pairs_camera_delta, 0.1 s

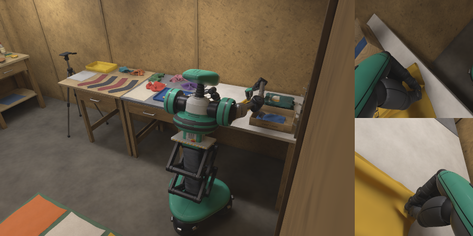R 634 -167 2321, 6 85 53, -70 -34 63, 0, tips 12 46 123, 21 48 125, 1 52 128, -12 47 121, -28 49 109. L 357 -15 2105, 7 83 55, -72 -34 61, 0, tips 13 -40 125, 17 -51 125, 6 -45 63, -10 -43 56, -22 -42 51. Base. Camera 1164, -5 -85 -53

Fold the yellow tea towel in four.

R: position x=+6 y=-14 z=-18 rotation rx=-0.1 ry=+0.0 rz=+0.0 grip=+1 thumb thumb_x=+6 thumb_y=+26 thumb_z=-14 index index_x=-2 index_y=-16 index_z=-8 middle middle_x=+4 middle_y=-12 middle_z=-7 ring ring_x=+0 ring_y=+0 ring_z=+0 little little_x=+1 little_y=+0 little_z=+0 | L: position x=+9 y=-15 z=-19 rotation rx=+0.0 ry=+0.0 rz=+0.0 thumb thumb_x=+6 thumb_y=-33 thumb_z=-17 index index_x=+6 index_y=+30 index_z=-18 middle middle_x=+0 middle_y=+0 middle_z=+0 ring ring_x=+0 ring_y=+0 ring_z=+0 little little_x=+0 little_y=+0 little_z=+0 | base forward=+0 left=+0 turn_left=+0.0
